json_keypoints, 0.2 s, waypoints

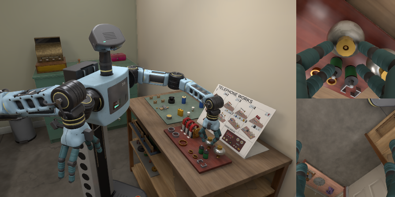R 250 -460 311, 0 1 -100, 0 100 1, 112, tips 19 -66 131, 19 66 131, -19 66 131, -19 -66 131. L 584 125 85, 0 0 -100, 98 -20 0, 31, tips 19 23 131, 19 -24 131, -19 -23 131, -19 23 131. Base. Camera 624 -822 735, -35 84 -41, 92 38 -1
{"right": {"points": [250.6, -461.0, 431.0, 250.1, -525.9, 310.5, 250.0, -394.2, 311.5], "thumb": [18.6, -65.9, 131.1], "index": [18.6, 65.7, 131.2], "middle": [-18.6, 65.7, 131.2], "ring": [-18.6, -65.7, 131.2]}, "left": {"points": [584.3, 124.8, 205.0, 609.0, 120.2, 84.9, 559.1, 130.5, 85.1], "thumb": [18.6, 23.4, 131.0], "index": [18.6, -23.7, 131.3], "middle": [-18.6, -23.0, 130.6], "ring": [-18.6, 23.2, 130.9]}, "base": [0.0, 0.0, 0.000]}

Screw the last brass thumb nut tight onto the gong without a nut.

{"right": {"points": [250.2, -459.6, 431.2, 250.1, -525.3, 311.2, 250.1, -393.6, 311.3], "thumb": [18.6, -65.8, 131.2]}, "left": {"points": [601.5, 129.9, 205.0, 618.3, 149.5, 85.1, 584.6, 111.4, 84.9], "thumb": [18.7, 23.3, 131.0], "index": [18.6, -23.2, 131.3], "middle": [-18.6, -22.5, 130.4], "ring": [-18.6, 23.5, 131.0]}, "base": [0.1, -0.1, 0.000]}
